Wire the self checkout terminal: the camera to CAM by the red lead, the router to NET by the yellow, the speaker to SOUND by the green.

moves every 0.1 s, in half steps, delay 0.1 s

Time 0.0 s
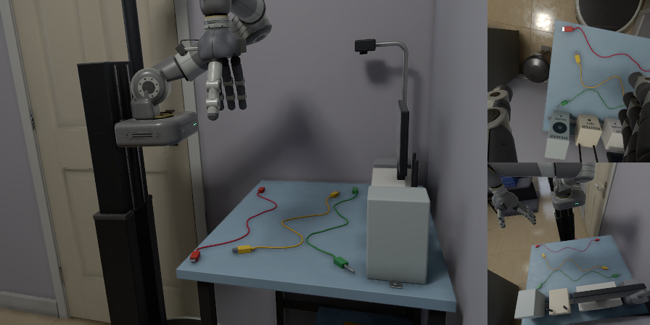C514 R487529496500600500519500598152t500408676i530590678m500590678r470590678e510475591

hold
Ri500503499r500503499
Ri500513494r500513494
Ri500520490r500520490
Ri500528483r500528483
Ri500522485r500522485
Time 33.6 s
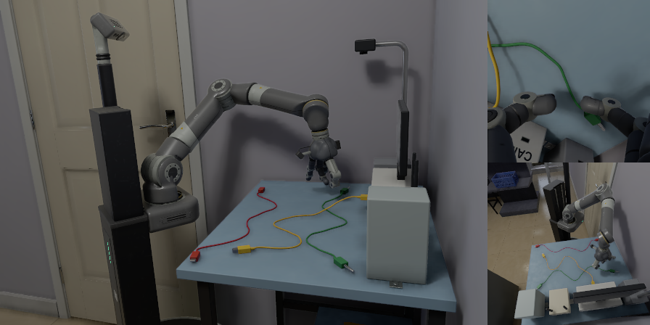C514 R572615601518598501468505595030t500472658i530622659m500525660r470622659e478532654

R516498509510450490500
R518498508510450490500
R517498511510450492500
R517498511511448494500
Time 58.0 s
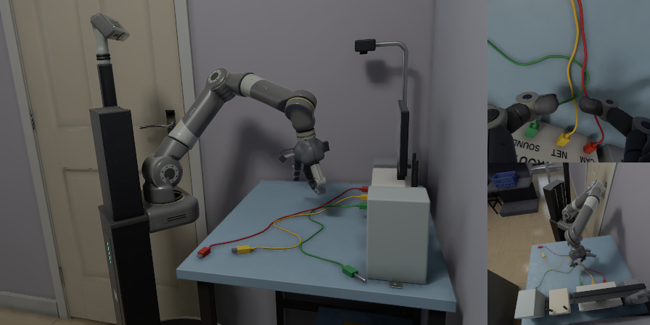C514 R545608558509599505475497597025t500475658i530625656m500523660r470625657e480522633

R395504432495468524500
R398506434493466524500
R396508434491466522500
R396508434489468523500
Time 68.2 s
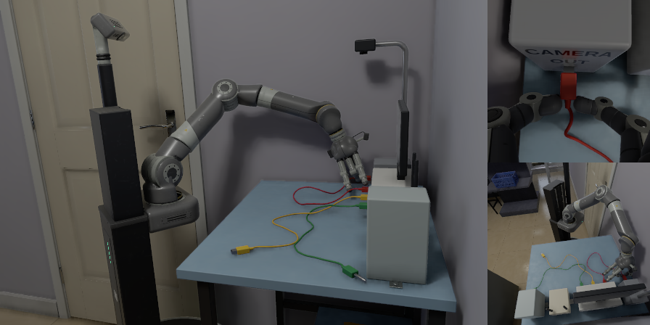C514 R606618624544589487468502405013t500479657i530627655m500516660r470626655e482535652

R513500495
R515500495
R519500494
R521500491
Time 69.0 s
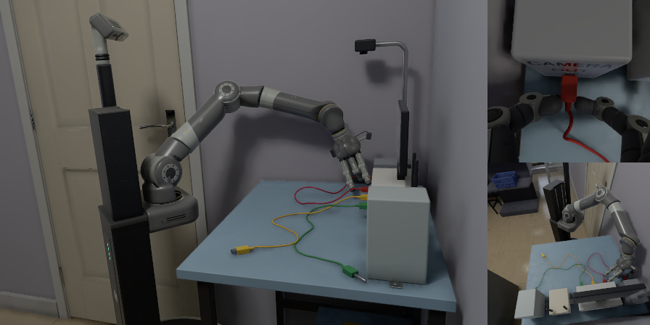C514 R609618624544589487468502405014t500480657i530627655m500517659r470626655e484536651

hold
hold
hold
R509502494t500496501i500498502m500505501r500498501
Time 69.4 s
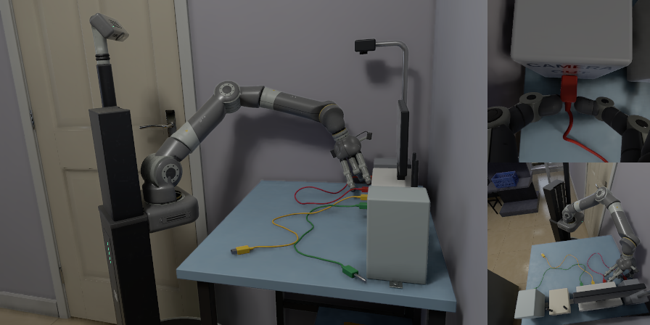C514 R609618624544589487468502405014t500480657i530627655m500517659r470626656e484536651

R502500498t500494502m500508502
Rt500493502m500509502r500499501
R500496498t500494501
R493476504t500497501m500501500
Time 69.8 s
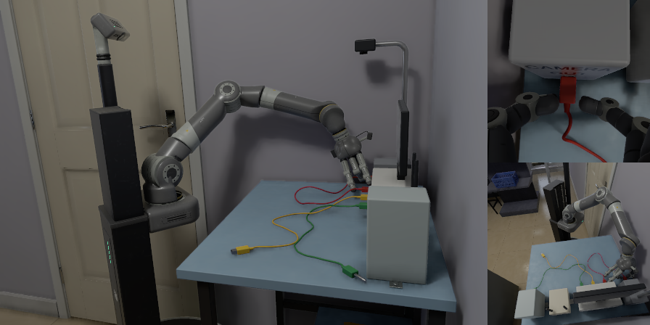C514 R609617623544589487468502405029t500473658i530625657m500525661r470625657e484536651

R482454502500502500500t500501500m500499500
R458452474500512500500
R435464444500524500500
R424480422498532500500m500499500
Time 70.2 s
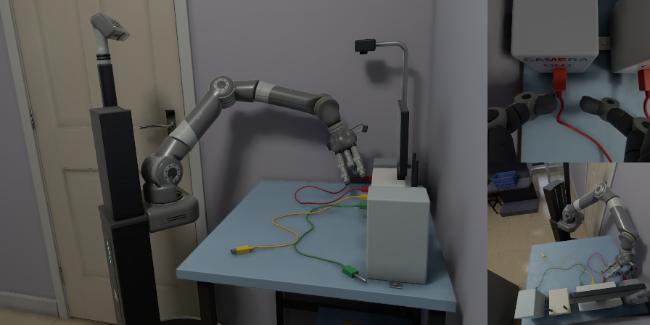C514 R600609617543589483459503409026t500474658i530625657m500524660r470625657e476529652

R418494415498534502500
R415500410498536502500
R417500407498538502500
R415500410498540502500
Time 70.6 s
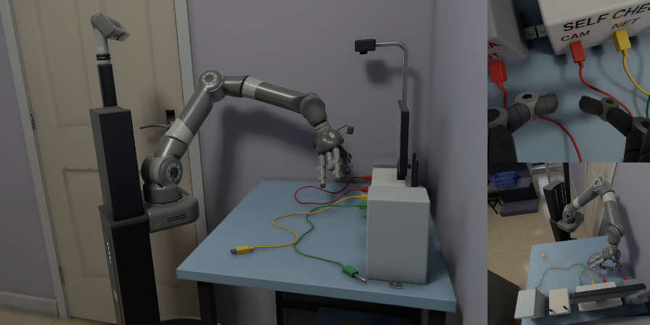C514 R580608595535589471433502426025t500474658i530625657m500523660r470625657e468524654

R416502412498542502500
R417502409498546502500
R417502409498550502500e504510511
R420504413499552504500e514516509
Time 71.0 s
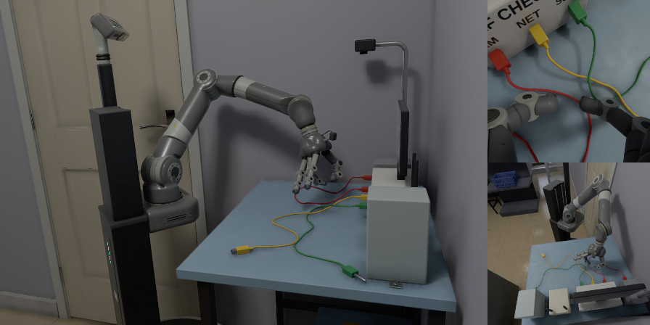C514 R561608575522589461411502454025t500474658i530625657m500523660r470625657e465524656

R422506414497554505500e526524509
R427506418497556503500
R430506421498556502500
R432506423499556504500
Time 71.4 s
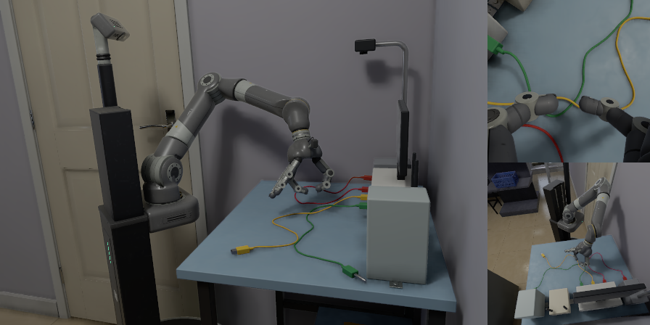C514 R544609557503589455400500494025t500474658i530625657m500523660r470625657e471529656

R435506426499556504500
R438506430500556502500
R440506431500556502500
R443506433500554502500
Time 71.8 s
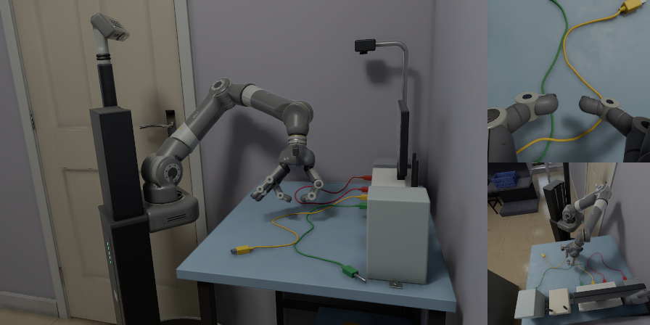C514 R531610543484589458405499532025t500474658i530625657m500523660r470625657e483534651

R445508434500554502500
R445506436500554502500
R445506436500554502500
R446506438500554502500
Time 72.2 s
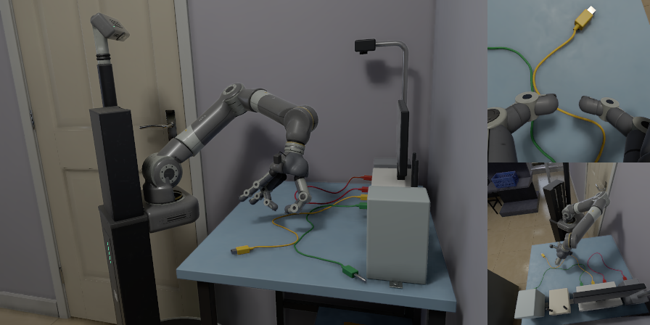C514 R517612527466589470431497572025t500474658i530625657m500523660r470625657e495539637

R446508438500554502500
R446508438502554502500
R448506438502554500500
R449506442500550500500
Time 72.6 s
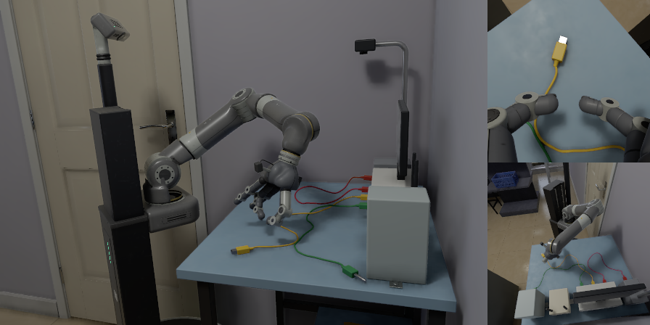C514 R507613516457589486462496592025t500474658i530625657m500523660r470625657e503542618

R454506448500546500500
R467504462500534500500
R478502476500520500500
R490500490500510500500
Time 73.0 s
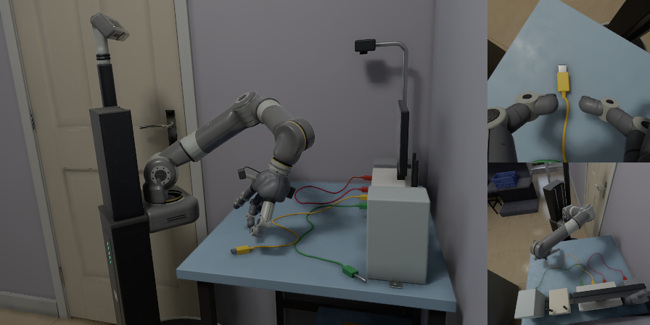C514 R498614507454589499489496599025t500474658i530625657m500523660r470625657e505544603

hold
hold
hold
R498512500500492500500
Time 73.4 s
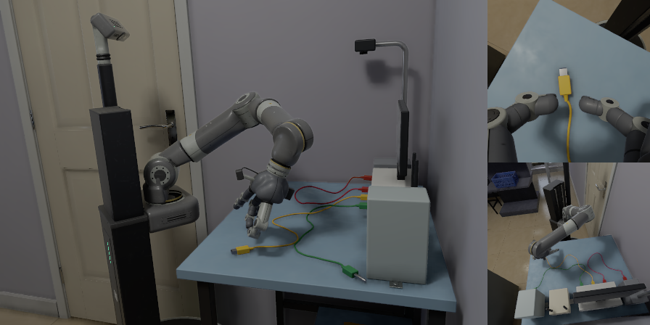C514 R498614507454589499490496599025t500474658i530625657m500523660r470625657e505544603

R496526499500486500500
R494538501500482500500
R494544501500482500500
R496540499500488500500
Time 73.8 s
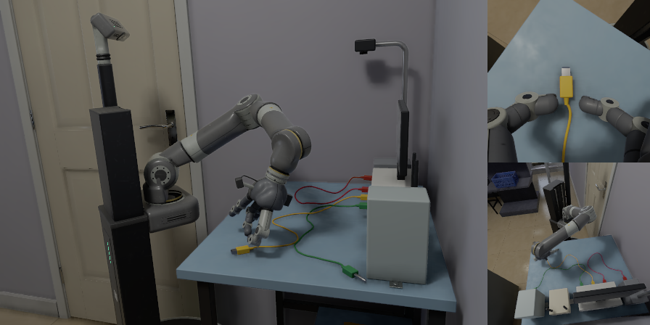C514 R497622507455589494477495597025t500474658i530625657m500523660r470625657e506547606

R500534500500494500500
R500524500
R500514500
R500506500
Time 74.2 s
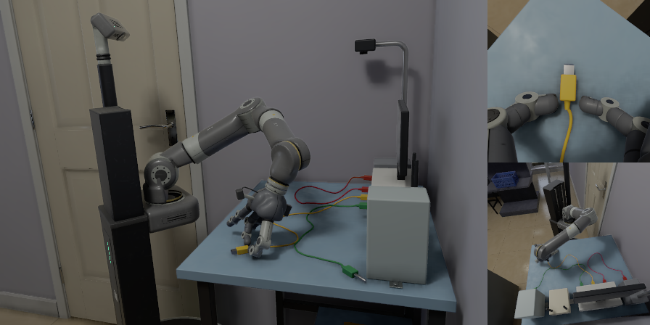C514 R497628506455589493475495597025t500474658i530625657m500523660r470625657e508550607

Rr500500499
hold
Rr500499500
Rt500504500m500495500r500499501
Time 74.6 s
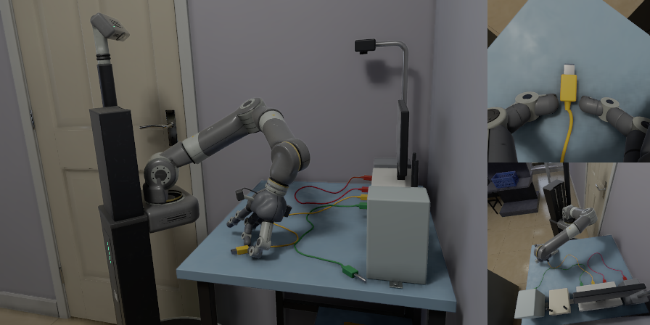C514 R497628506455589493475495597025t500475658i530625657m500523660r470625655e508550607

hold
Rt500504500m500495500
Rt500504500m500495500
Rt500499500m500499499
Rt500504497i500498502m500491495r500497503
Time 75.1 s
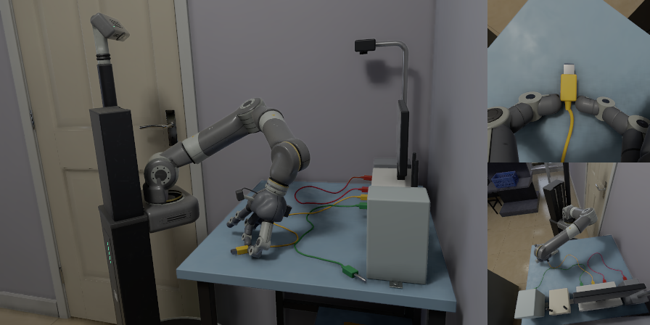C514 R497628506455589493475495597017t500478658i530625657m500518661r470625656e508550607

Rt500509494i500495505m500482489r500494505
Rt500513492i500491508m500477486r500493506
Ri500491507m500479488r500493506
Rt500514493i500492506m500478487r500493506
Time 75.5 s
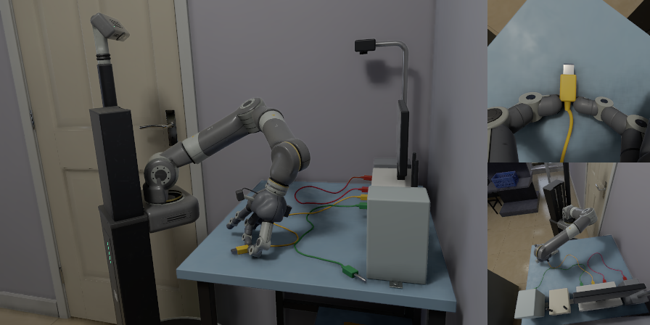C514 R497628507455589493475494597014t500479657i530615665m500516659r470624657e508550606

Ri500492506r500493506
Ri500492505m500477487
Ri500492505r500492506
Rt500514492i500507495r500503498
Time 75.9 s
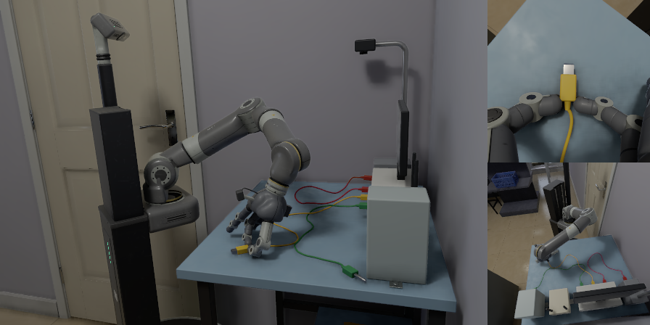C514 R497628507455589494475494597013t500479657i530607671m500516660r470623658e508549606

Ri500513491r500505496
Rr500506494
Ri500506495
Ri500505496r500502498
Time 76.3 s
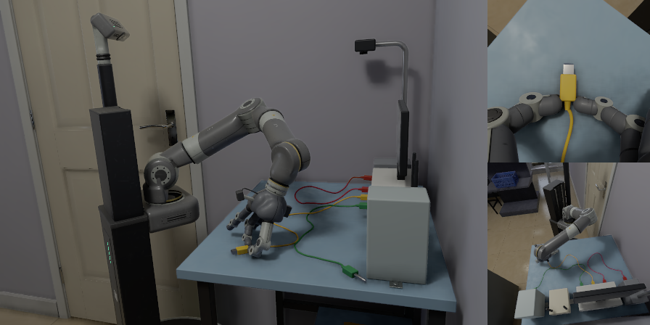C514 R497628506455589493475495597013t500479657i530619662m500516660r470629653e508550607

Ri500505496r500498502
hold
hold
hold
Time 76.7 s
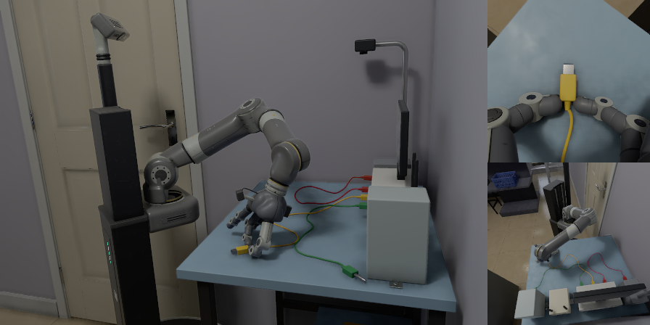C514 R497628506455589493475495597013t500479657i530623658m500516660r470627654e508550607

hold
R500476500
R502454502500496500500
R513446505500482500500
R528452508500466500500
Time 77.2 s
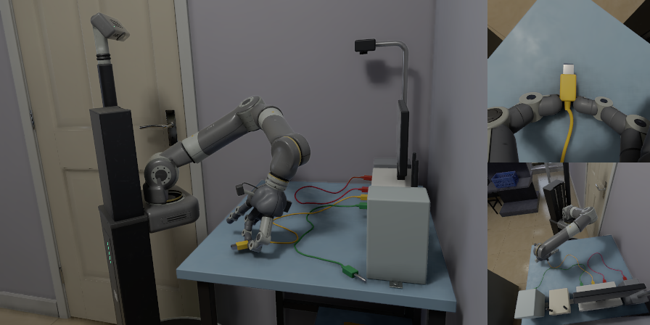C514 R498620507456589490469495595013t500479657i530624658m500516660r470627655e506546609

R539468510498456500500
R541486512498450498500
R542492514498448498500
R541492512498448500500
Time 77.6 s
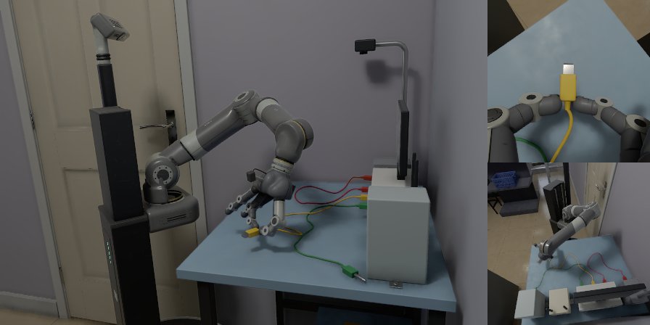C514 R507616509462589476440496580013t500479657i530624658m500516660r470627655e502542620

R543494511500448500500
R543496511500448498500
R541494512500448498500
R541494512498448498500
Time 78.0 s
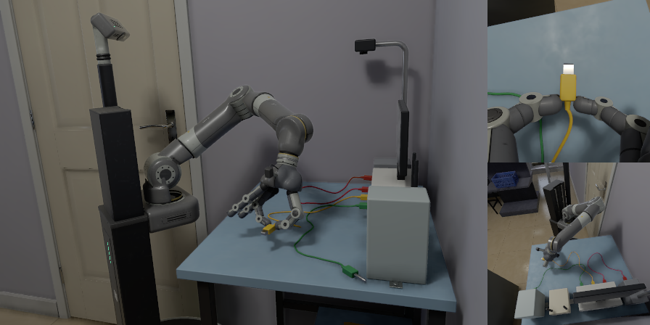C514 R516614511475589462413497550013t500479657i530624658m500516660r470627655e497537628

R543496511498448498500
R541496512500446498500
R539496510500448498500
R541498508500448498500
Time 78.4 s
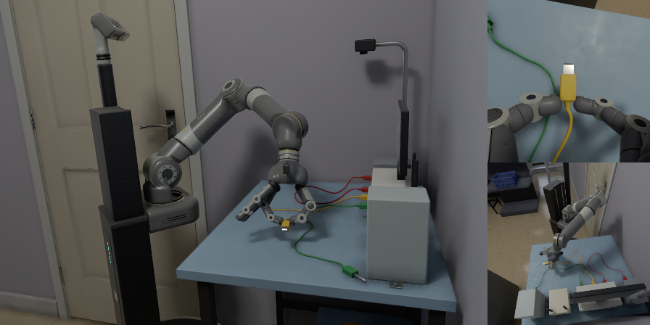C514 R526613513493589455401498511013t500479657i530624658m500516660r470627655e489530632

R541498510500448500500
R541498510500448498500
R541500508502448498500
R541500508502448498500
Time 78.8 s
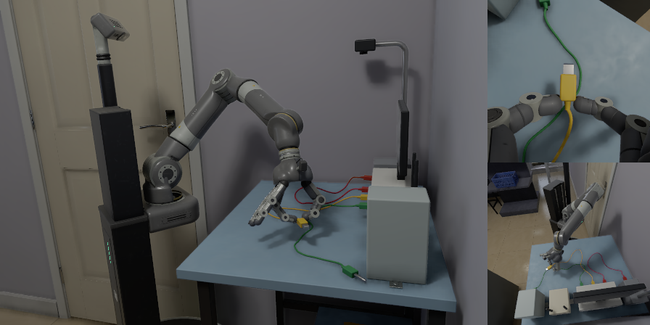C514 R537613515514589457406498466013t500479657i530624658m500516660r470627655e481520626

R542500507502448498500
R541502508502448498500
R541502508502446498500
R542500507502446498500
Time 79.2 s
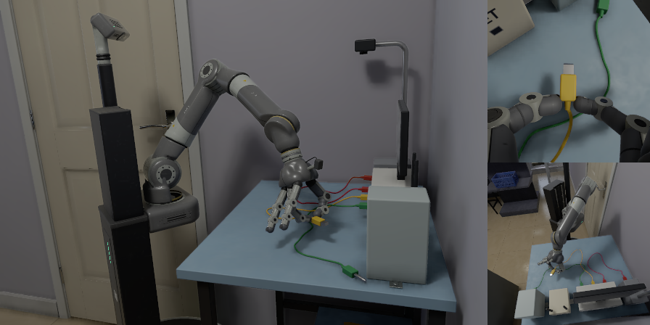C514 R546614517529589465424499435013t500479657i530624658m500516660r470627655e473513614

R542500505502448498500
R542502505502450498500
R547508502502454498500
R551516499502460500500
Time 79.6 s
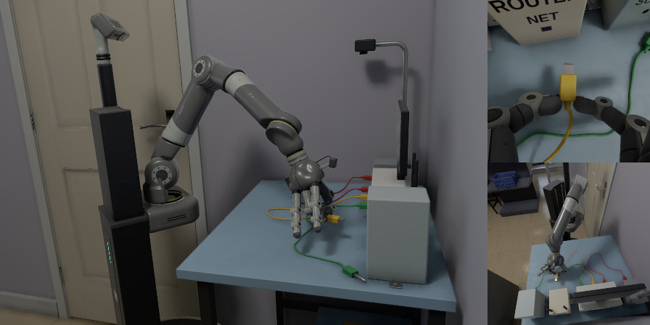C514 R556614519540589479455500411013t500479657i530624658m500516660r470627655e473512602

R544522495502476500500
R531520491
R515512495
hold
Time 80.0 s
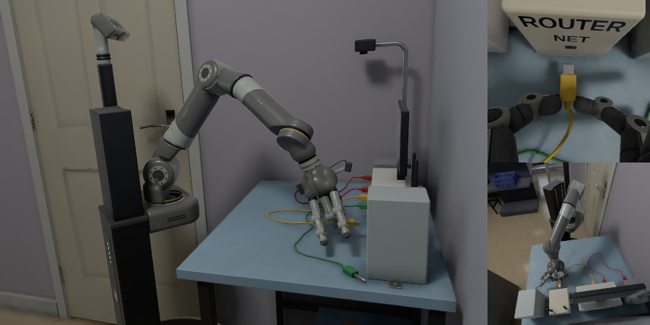C514 R564618517543589486469501405013t500479657i530624658m500516660r470627655e478516597

hold
hold
R502500500
R506500499
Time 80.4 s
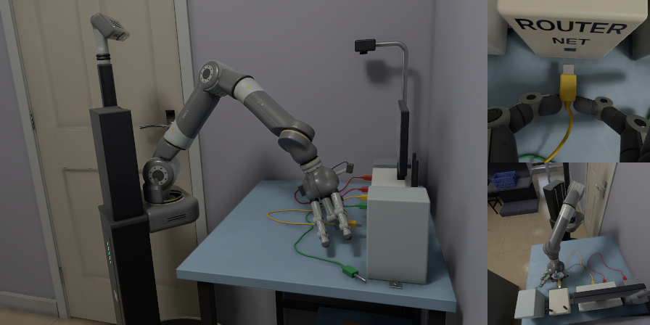C514 R564618517543589486468501405013t500479657i530624658m500516660r470627655e478516597

R509498496500502500500
R511498496
R509500496500502500500
R509500496
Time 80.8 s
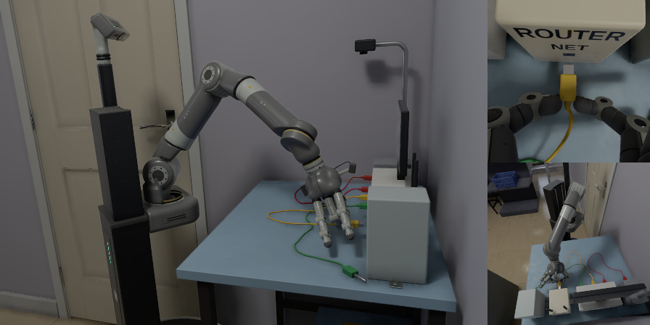C514 R567618517543589486467501406013t500479657i530624658m500516660r470627655e480517597

R510500498
R510500498
R511500496
R511498496
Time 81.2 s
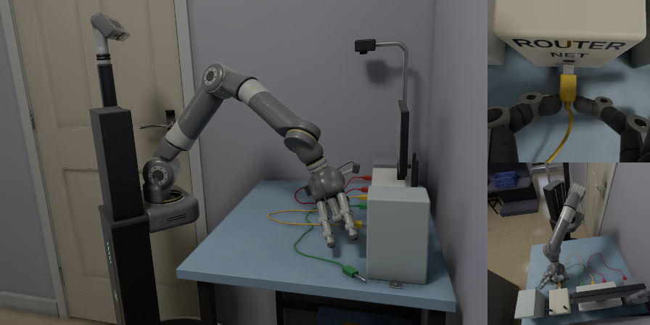C514 R569618516543589486467501406013t500479657i530624658m500516660r470627655e482519596

R510498498
R510500498
R513500495
R515500495
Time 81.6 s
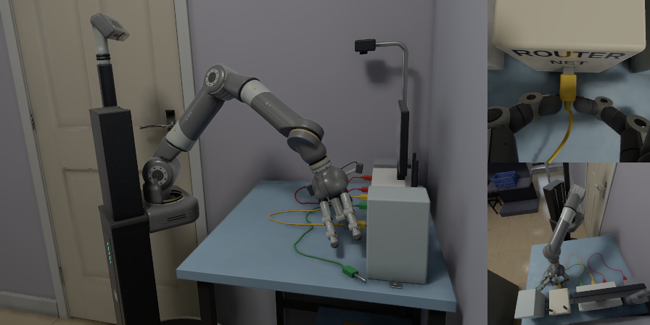C514 R571618515543589486467501406013t500479657i530624658m500516660r470627655e483520596

R513498495
R515498495
R517498494
R519498494
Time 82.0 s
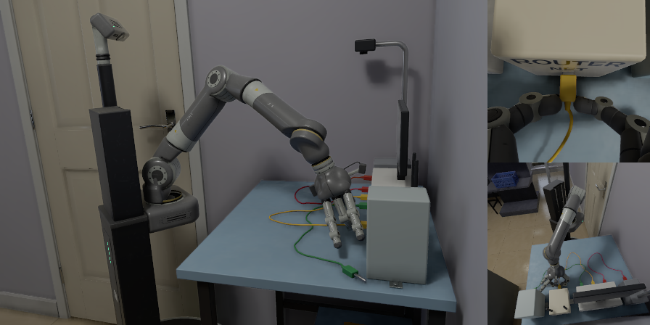C514 R573618514543589486467501406013t500479657i530624658m500516660r470627655e484521595

R519498494
hold
R517498494
Ri500503497r500499501
hold
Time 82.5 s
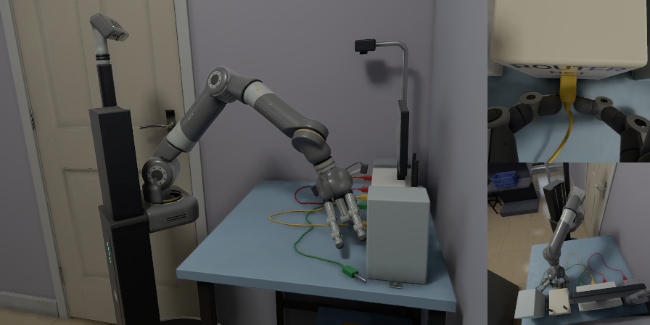C514 R573618514543589486467501406014t500479657i530624658m500516659r470627655e485521595

hold
R509500496t500510495i500501500m500483492
R502500500t500503499i500499501m500494498
R500500500t500499500i500498502m500501500
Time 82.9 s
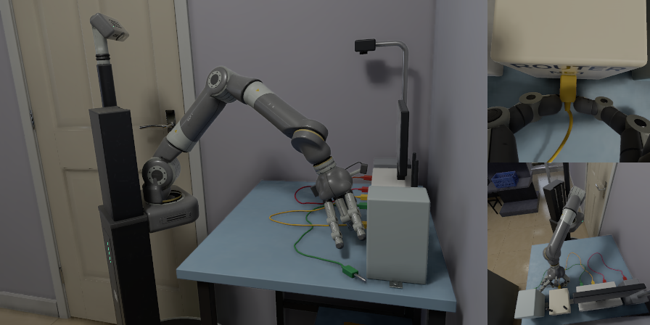C514 R573618514543589485467501406014t500479657i530627655m500516660r470626656e484521595

R502496500t500497500m500502500
R498480500t500496500m500503500
R489460496500502500500t500496500m500503500
R476450473498512500500t500498500m500504500
